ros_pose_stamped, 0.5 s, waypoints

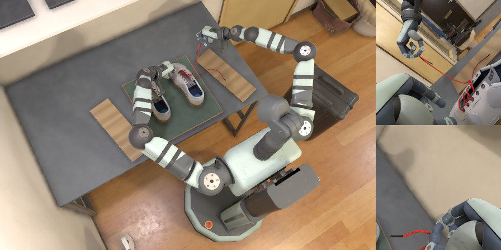R 651 -131 979, 18 31 -93, 88 37 29, 0, tips 15 34 91, 16 44 92, 5 37 53, -8 36 47. L 597 62 927, 5 -29 -96, -27 92 -29, 9, tips 13 -24 104, 13 -55 105, 5 -37 63, -8 -34 56. Base. Camera -35 455 2260, 26 -23 -94, -52 -85 6
right_pose: {position: {x: 0.6510, y: -0.1315, z: 0.9788}, orientation: {x: -0.532, y: -0.827, z: -0.183, w: 0.009}}
right_gripper: {position: 0.0000}
right_thumb: {thumb_x: 0.0147, thumb_y: 0.0340, thumb_z: 0.0912}
right_index: {index_x: 0.0163, index_y: 0.0435, index_z: 0.0918}
right_middle: {middle_x: 0.0051, middle_y: 0.0374, middle_z: 0.0526}
right_ring: {ring_x: -0.0082, ring_y: 0.0357, ring_z: 0.0471}
left_pose: {position: {x: 0.5970, y: 0.0623, z: 0.9275}, orientation: {x: -0.139, y: 0.979, z: -0.150, w: 0.006}}
left_gripper: {position: 0.0093}
left_thumb: {thumb_x: 0.0127, thumb_y: -0.0238, thumb_z: 0.1044}
left_index: {index_x: 0.0127, index_y: -0.0548, index_z: 0.1050}
left_middle: {middle_x: 0.0052, middle_y: -0.0366, middle_z: 0.0625}
left_ring: {ring_x: -0.0083, ring_y: -0.0336, ring_z: 0.0557}
base: {forward: 0.0000, left: 0.0000, turn_left: 0.000}

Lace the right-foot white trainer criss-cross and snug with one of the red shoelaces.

right_pose: {position: {x: 0.6005, y: -0.0888, z: 0.9243}, orientation: {x: -0.598, y: -0.793, z: -0.111, w: -0.020}}
right_thumb: {thumb_x: 0.0158, thumb_y: 0.0417, thumb_z: 0.0864}
right_index: {index_x: 0.0172, index_y: 0.0371, index_z: 0.0879}
right_middle: {middle_x: 0.0052, middle_y: 0.0374, middle_z: 0.0525}
right_ring: {ring_x: -0.0082, ring_y: 0.0349, ring_z: 0.0478}
left_pose: {position: {x: 0.5967, y: 0.0625, z: 0.9273}, orientation: {x: -0.139, y: 0.979, z: -0.150, w: 0.005}}
left_gripper: {position: 0.0094}
left_thumb: {thumb_x: 0.0127, thumb_y: -0.0233, thumb_z: 0.1043}
left_index: {index_x: 0.0127, index_y: -0.0555, index_z: 0.1052}
left_middle: {middle_x: 0.0051, middle_y: -0.0371, middle_z: 0.0621}
left_ring: {ring_x: -0.0084, ring_y: -0.0338, ring_z: 0.0553}
base: {forward: -0.0004, left: 0.0001, turn_left: 0.000}
